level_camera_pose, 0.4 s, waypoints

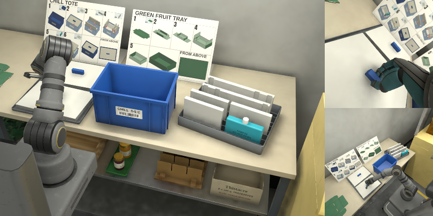R -446 985 1276, -5 98 -18, 26 19 95, 11, tips 14 29 104, 19 53 104, 4 52 103. Base. Camera 1885, 1 63 77, 100 -2 0
R388746569495598482526519595011t500500500i500500500m500500500 B500500500

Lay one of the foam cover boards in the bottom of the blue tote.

R388710569495598482526519595000t501518493i499491497m500491496
